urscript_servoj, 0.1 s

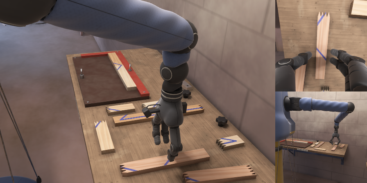R joints 92 77 -114 101 -68 -3 33, 599 -644 898, -1 1 -100, 17 99 1, 57, tips 0 -41 177, 15 39 178, -15 39 178. Torso joints 828. Base. Camera 202 -1236 1475, 39 79 -48, 90 -43 2
servoj([1.6021, 1.3489, -1.9906, 1.7644, -1.1880, -0.0598, 0.5696])
rq_move(160)
set_thumb([0.000, -0.041, 0.177])
set_index([0.015, 0.039, 0.178])
set_middle([-0.015, 0.039, 0.178])
set_torso([0.828])
set_base([0.000, 0.000, 0.0000])

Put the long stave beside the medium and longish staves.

servoj([1.5916, 1.3492, -1.9919, 1.7633, -1.1727, -0.0684, 0.5655])
rq_move(159)
set_index([0.015, 0.038, 0.178])
set_base([0.000, 0.000, -0.0003])
